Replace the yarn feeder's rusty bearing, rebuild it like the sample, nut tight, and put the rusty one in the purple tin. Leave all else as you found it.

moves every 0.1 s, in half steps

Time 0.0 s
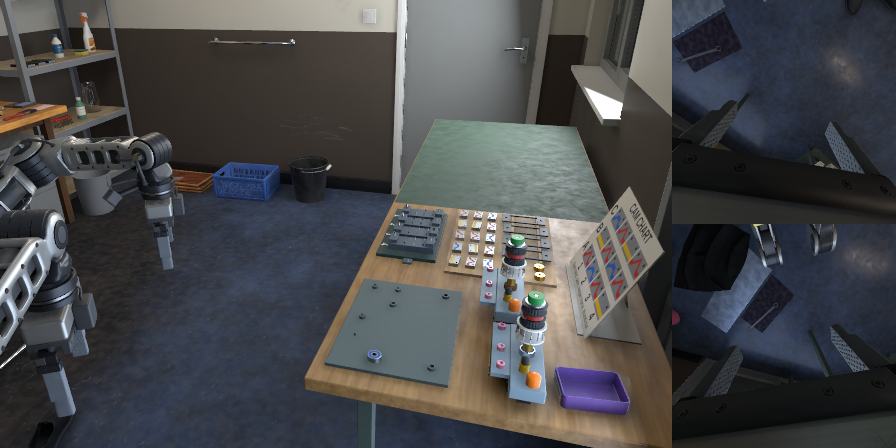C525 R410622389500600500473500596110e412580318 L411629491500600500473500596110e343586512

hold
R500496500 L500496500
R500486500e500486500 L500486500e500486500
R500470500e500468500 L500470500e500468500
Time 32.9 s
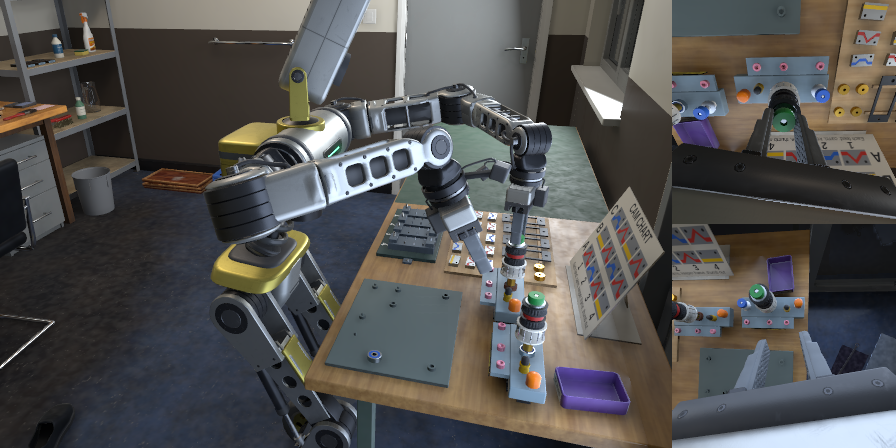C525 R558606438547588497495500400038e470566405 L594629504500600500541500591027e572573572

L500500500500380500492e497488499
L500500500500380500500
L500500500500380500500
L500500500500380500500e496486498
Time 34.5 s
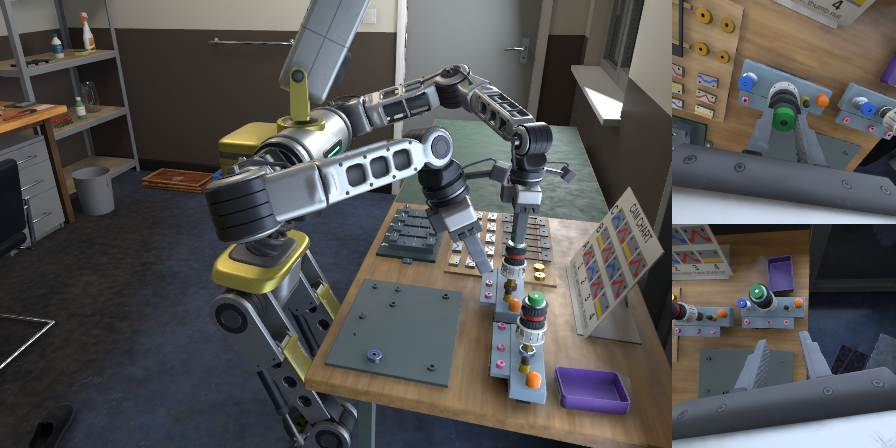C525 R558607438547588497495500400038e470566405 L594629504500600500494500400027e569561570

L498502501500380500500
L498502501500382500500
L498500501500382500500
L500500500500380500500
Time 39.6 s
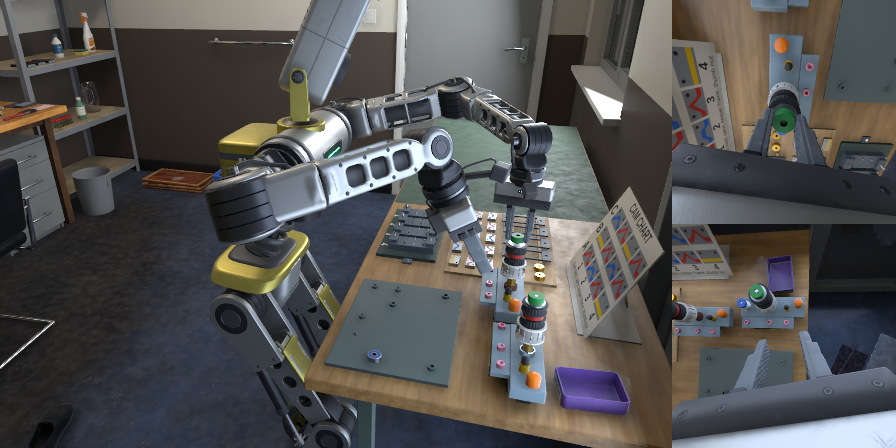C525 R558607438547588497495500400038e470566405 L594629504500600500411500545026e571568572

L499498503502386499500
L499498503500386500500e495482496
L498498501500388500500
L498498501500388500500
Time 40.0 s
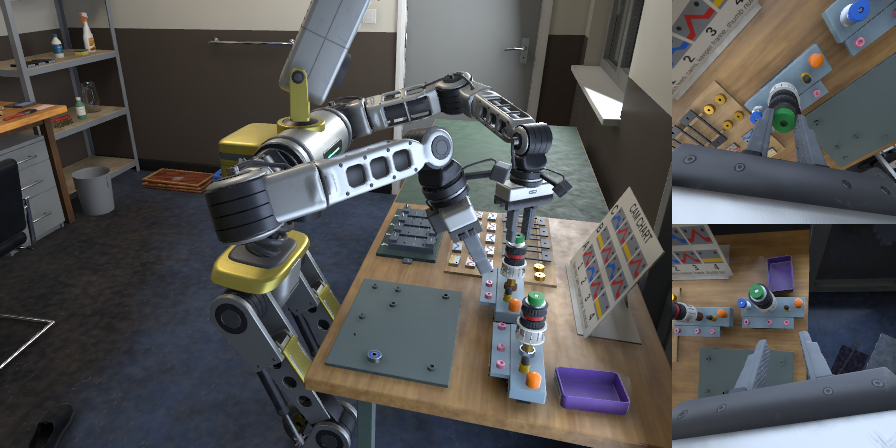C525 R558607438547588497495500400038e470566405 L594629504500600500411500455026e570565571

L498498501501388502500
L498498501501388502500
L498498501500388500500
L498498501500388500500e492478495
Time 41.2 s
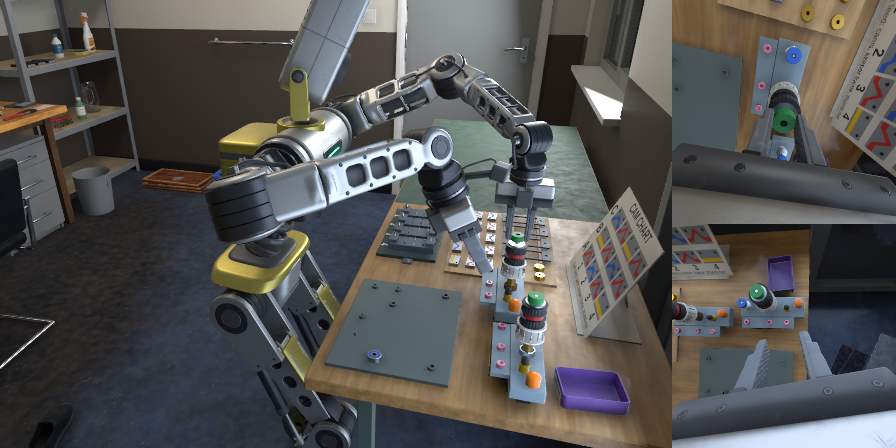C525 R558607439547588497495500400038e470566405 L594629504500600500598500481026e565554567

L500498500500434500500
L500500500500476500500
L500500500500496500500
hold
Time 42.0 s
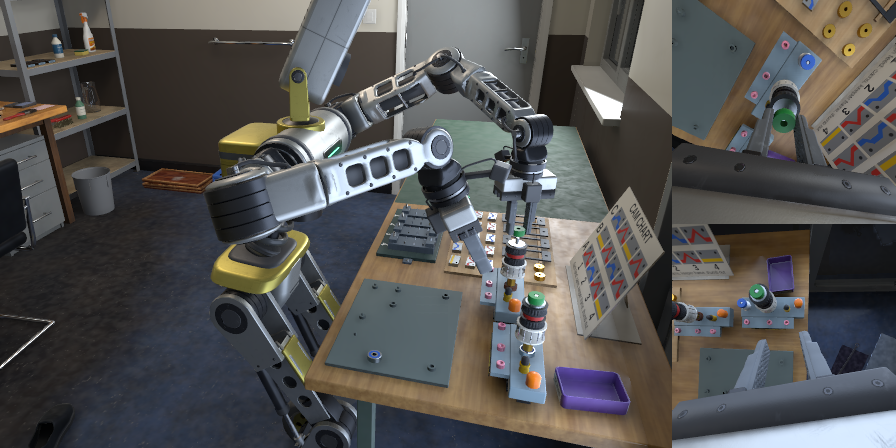C525 R558606439547588497495500400038e470566405 L594624504500600500600500508026e563551566

L468472482500542500500
L447490471500570500500
L430514463500590500500
L428546462500598500500
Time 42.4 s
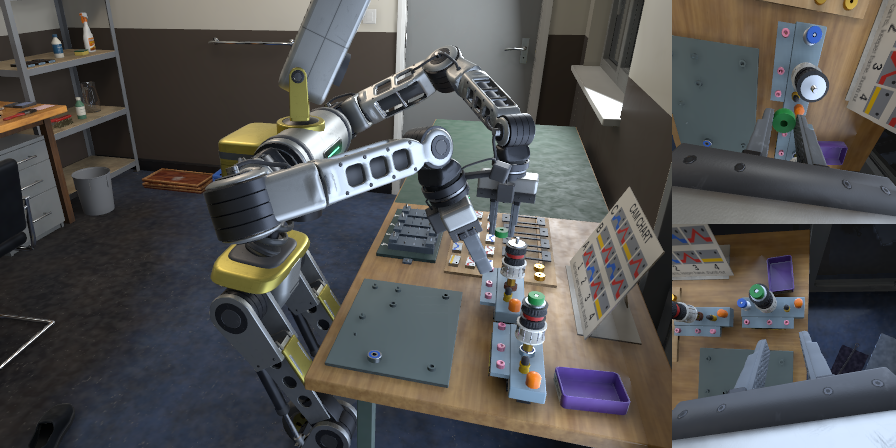C525 R558606439547588497495500400038e470566405 L582624497500600500589500455026e563551565

L436570464500600500500
L441586468500600500500
L443590469500600500500
L442590470500600500500
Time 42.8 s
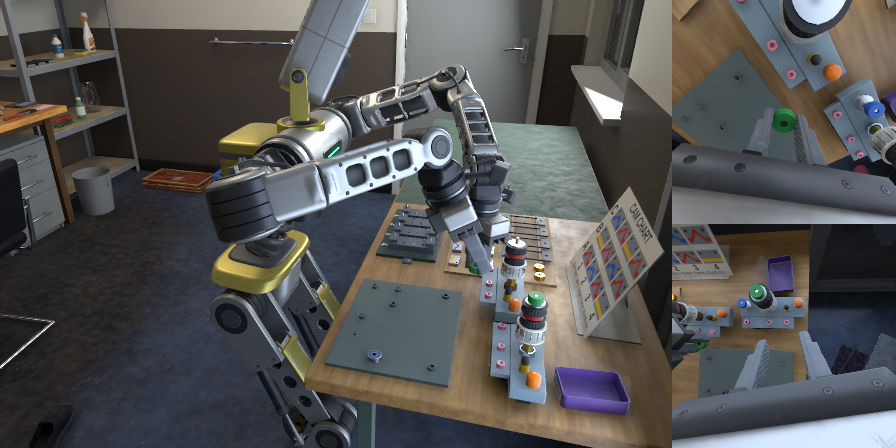C525 R558607439547588497495500400038e470566405 L569643490500600500535500406026e565560558

L442590470500600500500
L444592471500600500500
L448590473500596500500e493560455
L464582480498580501500e492552465
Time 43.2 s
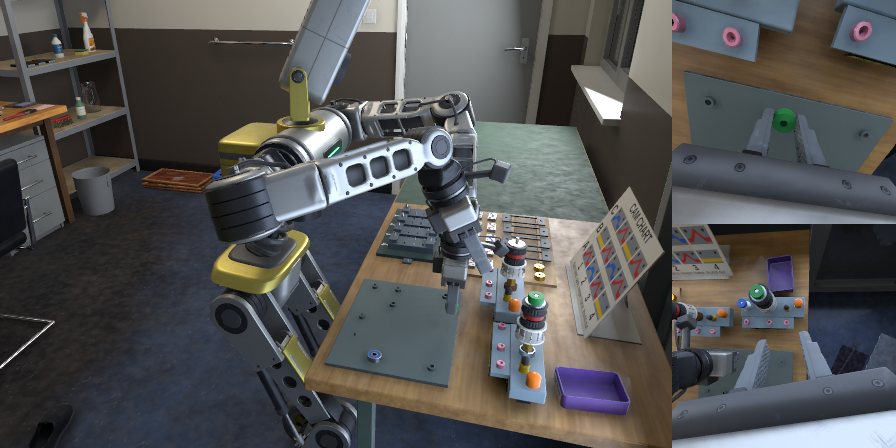C525 R558606438547588497495500400038e470566405 L558660485500600501472501404026e565573549

L481570488498558501500
L493548497500530500500
L497526499
hold
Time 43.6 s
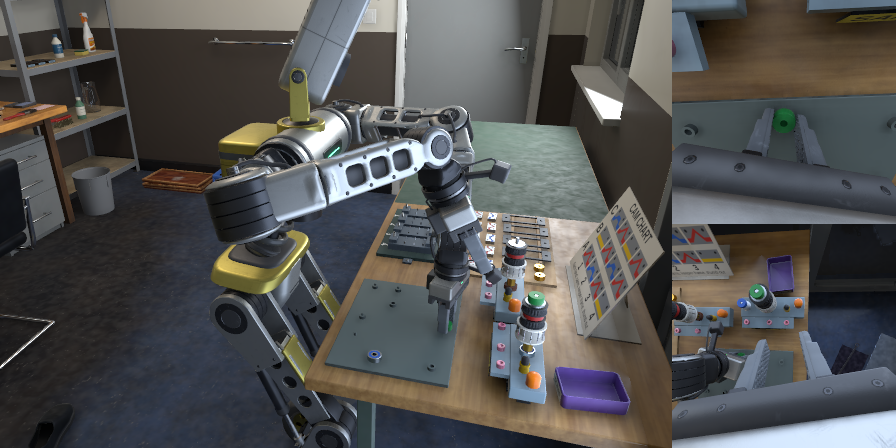C525 R558607438547588497495500400038e470566405 L556671483500600500447500415026e564580545

hold
L500500500500500500500
hold
L500500500500500500510
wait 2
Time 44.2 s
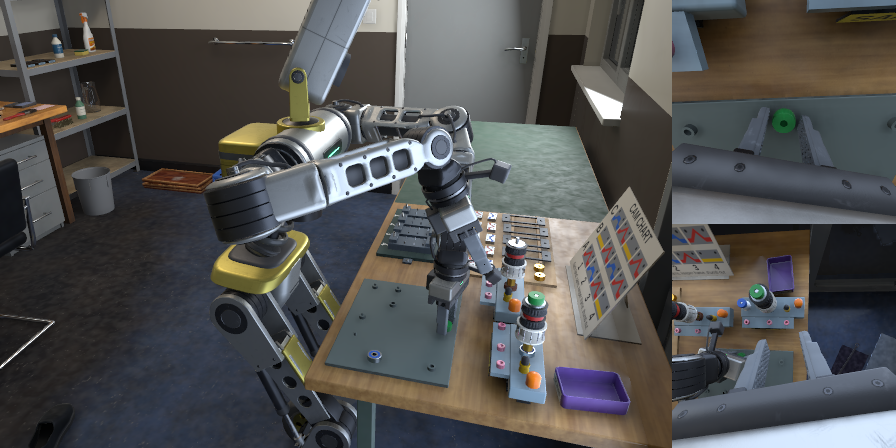C525 R558607439547588497495500400038e470566405 L555671483500600500447500415036e564580545

hold
L500498500
L500486500
L503468501
L510442505
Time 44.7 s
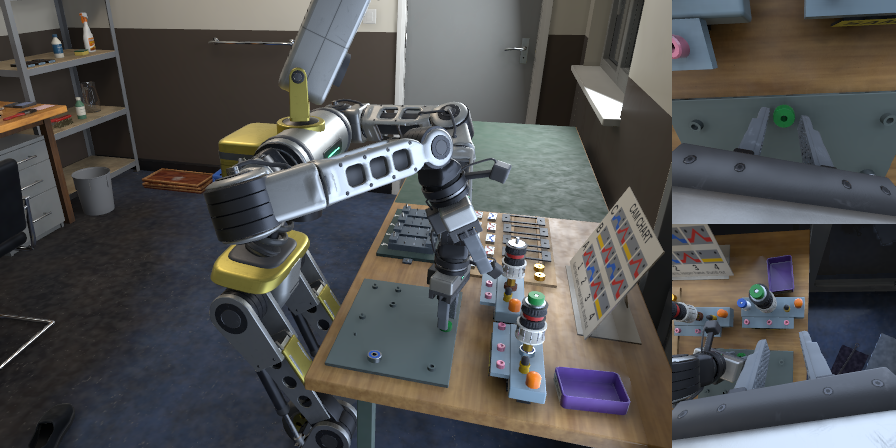C525 R558607438547588497495500400038e470566405 L556666483500600500447500415036e564578546

L521422511
L535414519
L549416526
L557418531500500500500
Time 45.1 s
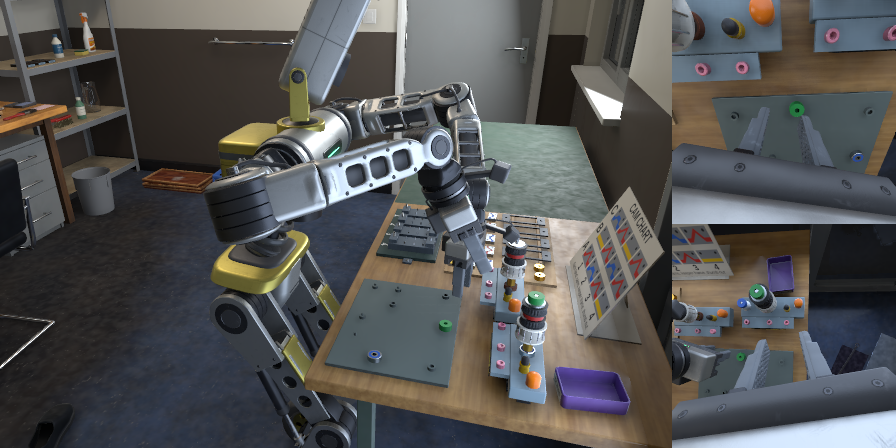C525 R558607438547588497495500400038e470566405 L564648488500600500447500415036e566569554

L557418531
L556418529
L557418528
L558422530
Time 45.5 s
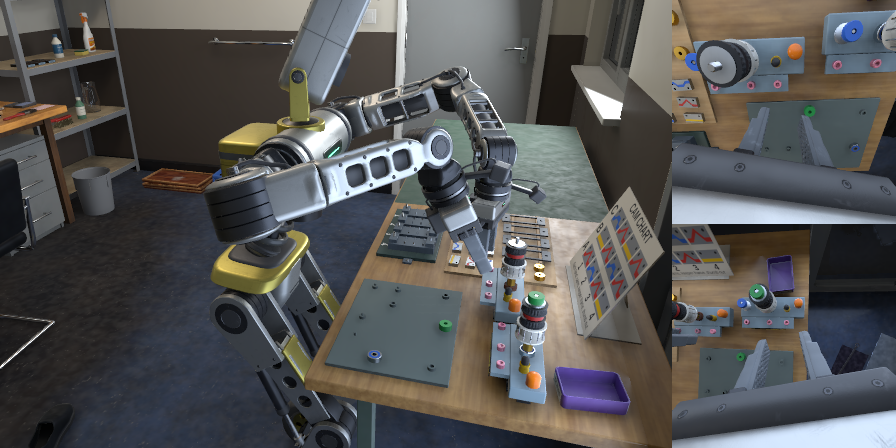C525 R558607438547588497495500400038e470566405 L577630494500600500447500415036e567562563

L560432533
L567456536
L570480537
L558504530
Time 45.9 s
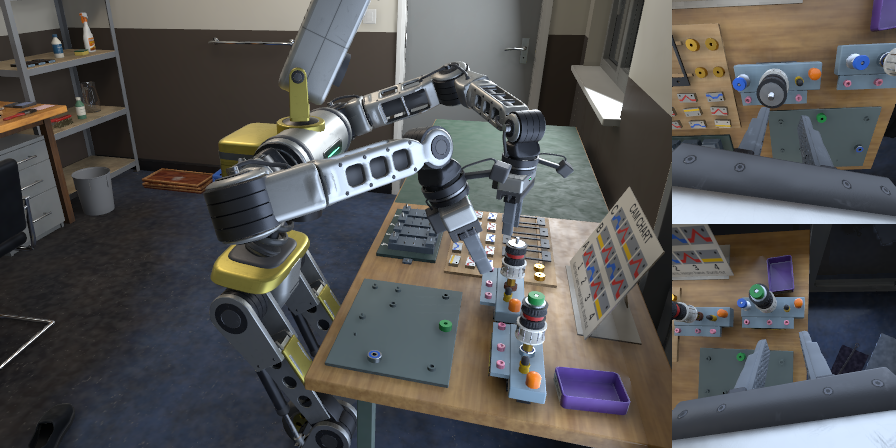C525 R558607439547588497495500400038e470566405 L591622502500600500448500415036e568560570

L540522520
L518540510
L507548503
L500540500
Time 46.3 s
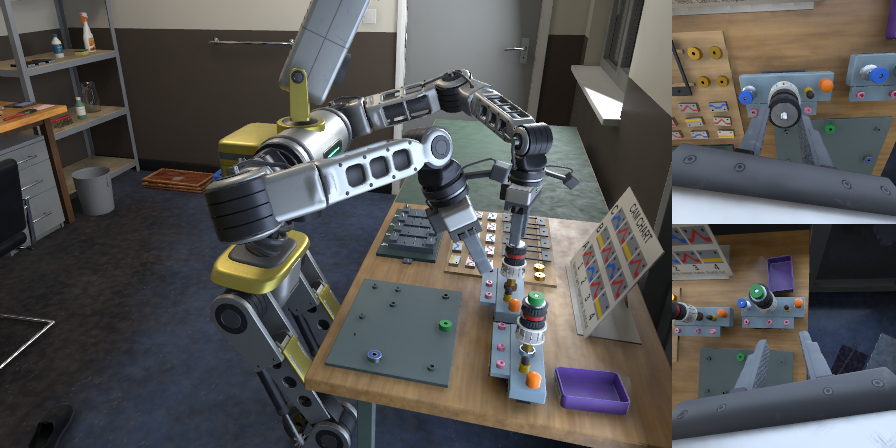C525 R558606438547588497495500400038e470566405 L594630504500600500447500415036e570564571

L500522500
L500510500
hold
hold
L500504500500500500487
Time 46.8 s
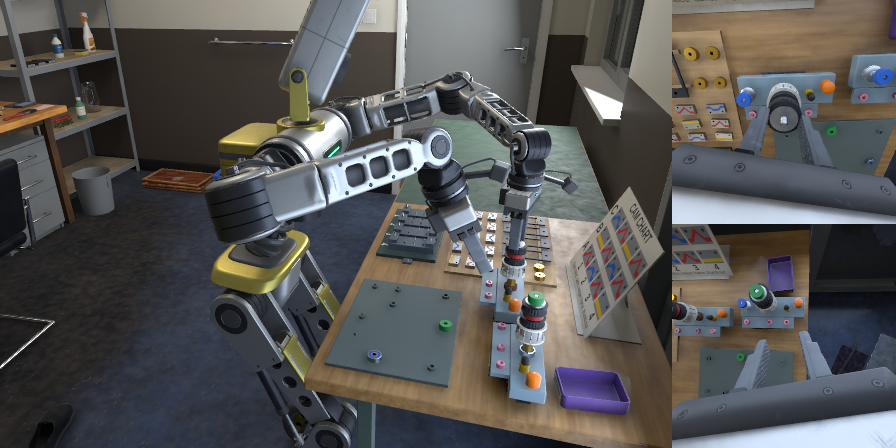C525 R558606439547588497495500400038e470566405 L594632504500600500447500415036e570565571

hold
hold
hold
L500500500
L500486500
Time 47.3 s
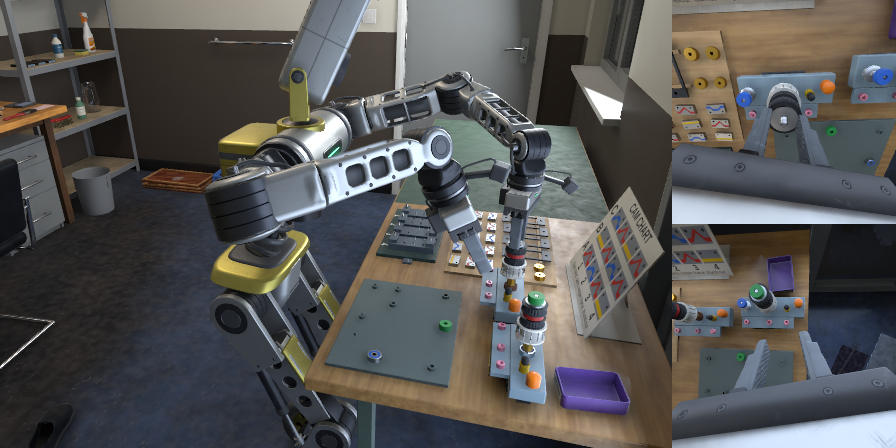C525 R558607439547588497495500400038e470566405 L594632504500600500447500415031e570565571

L498470501500500500490
L494454506
L486450511e491466515
L466466525
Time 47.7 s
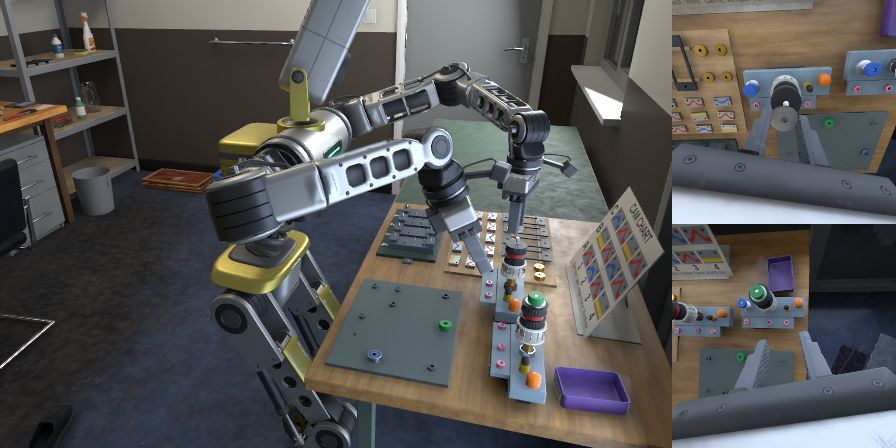C525 R558607438547588497495500400038e470566405 L593624505500600500447500415031e569561573

L445492541
L437524550
L435548551
L437568550
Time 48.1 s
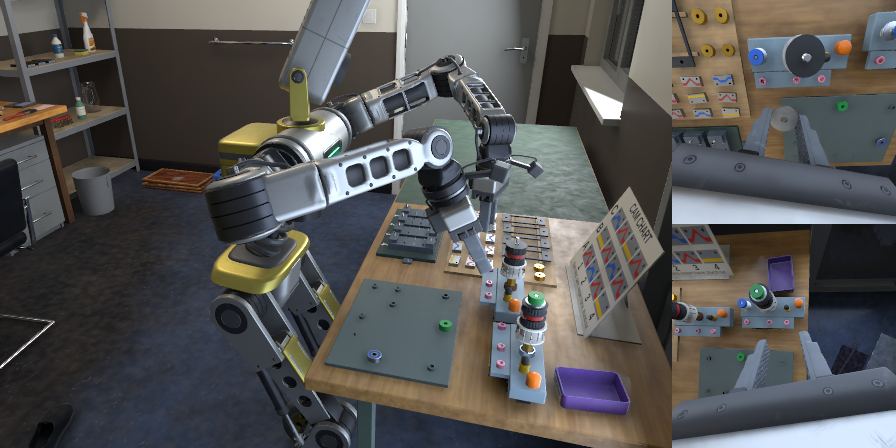C525 R558607439547588498495500400038e470566405 L579629516501600500447500415031e568558584

L439578547
L443584544
L443584544e505520520
L443584544
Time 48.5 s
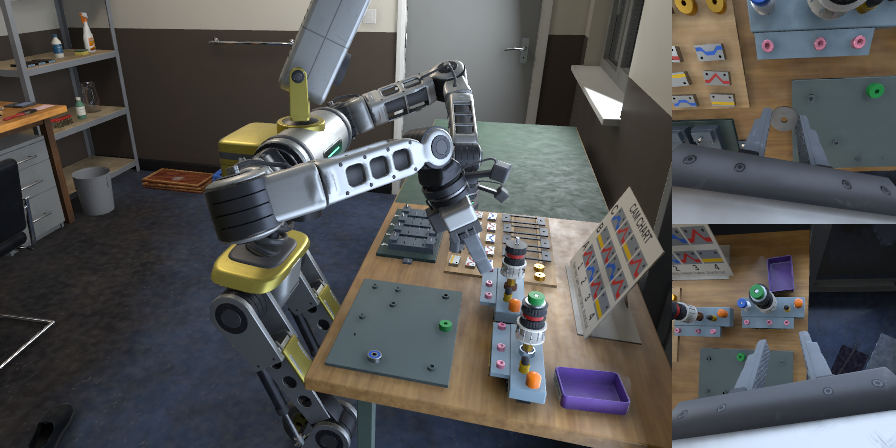C525 R558606439547588497495500400038e470566405 L566647526500600500447500415031e569562591

L443582544
L443584544
L448582541
L464576529e511558507
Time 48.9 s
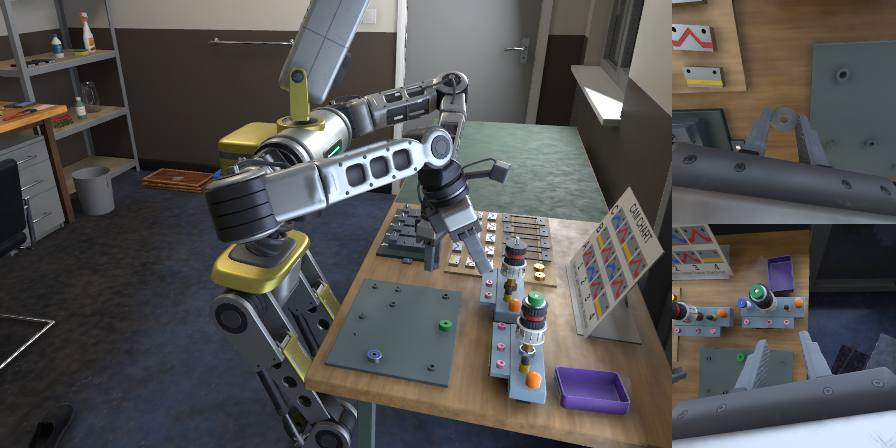C525 R558607439547588497495500400038e470566405 L555665535500600500447500415031e571570593

L481566514e510562501
L494546506
L498524501
L500510500
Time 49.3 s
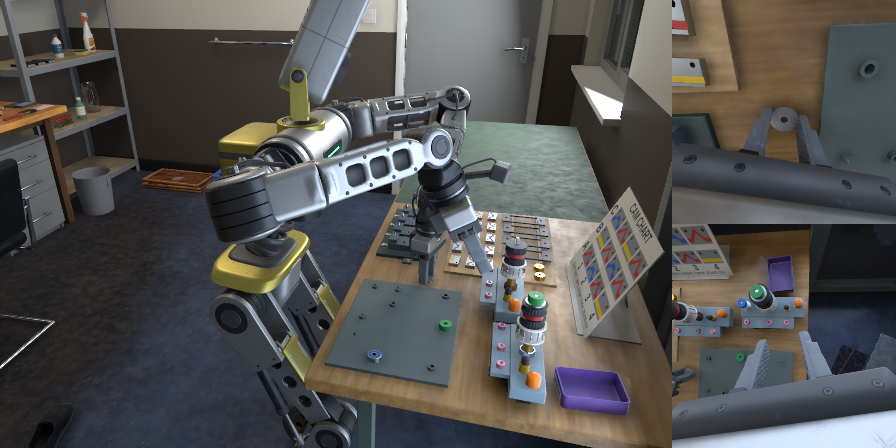C525 R558606438547588497495500400038e470566405 L553673536500600500448500415031e573579593

hold
hold
L502500499500500500510
hold
hold
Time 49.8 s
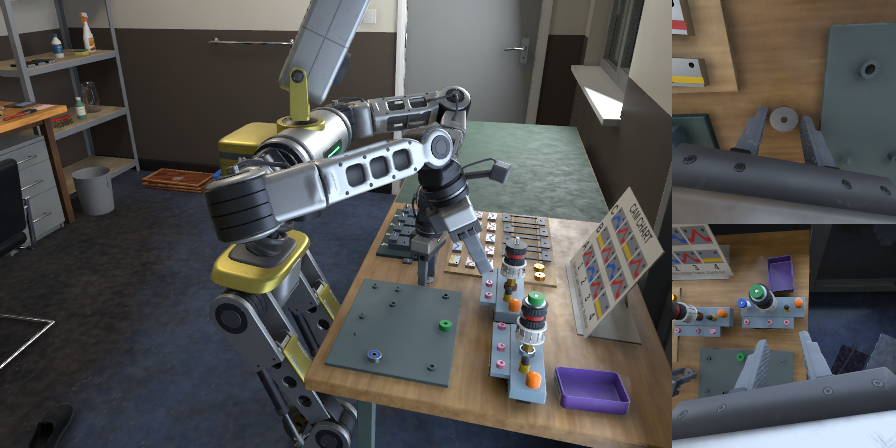C525 R558607439547588497495500400038e470566405 L553674536500600500448500415041e573579593

hold
L500492500
L500478500
L503456498
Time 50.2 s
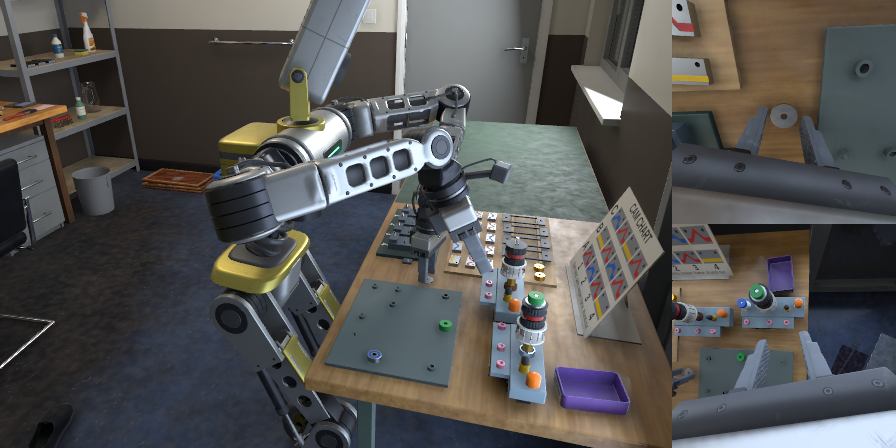C525 R558607438547588497495500400038e470566405 L553670536500600500448500415041e573578593

L507432496
L519418486500500500503
L536420471
L550424460500500500503
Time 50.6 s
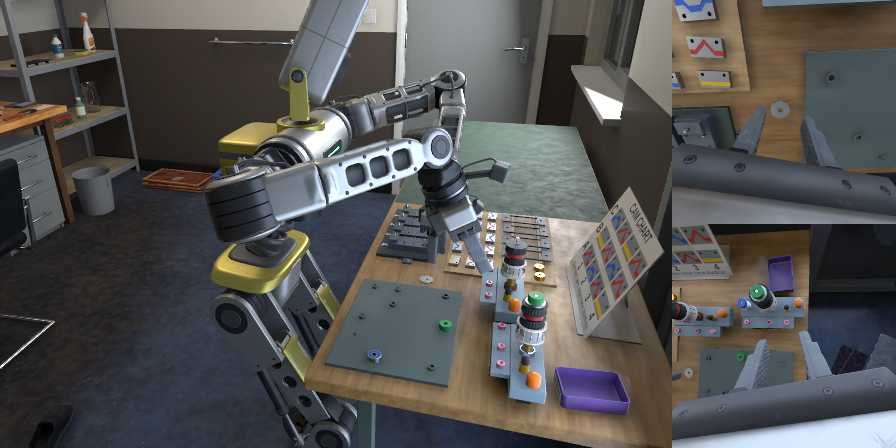C525 R558606439547588497495500400038e470566405 L559654531500600500447500415046e571569596

L557426456e493464481
L559424454500500500503
L558424453
L558426453500500500503
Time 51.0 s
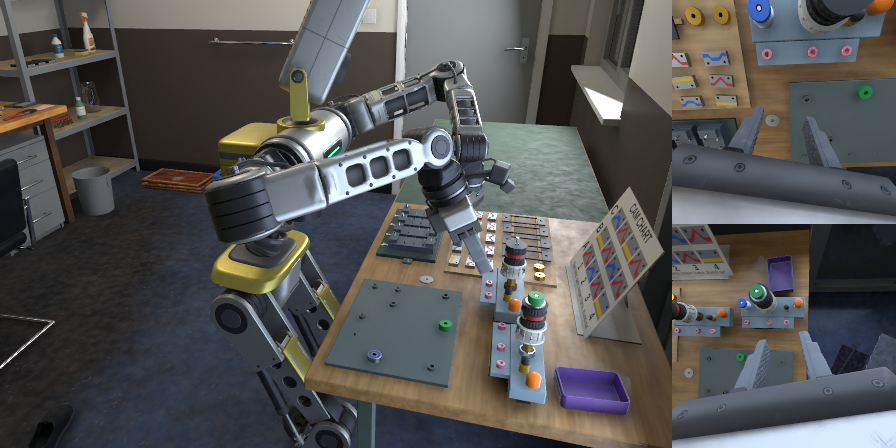C525 R558606439547588497495500400038e470566405 L571637522500600500447500415052e569562592

L559426454
L561430453
L564440451
L563460450
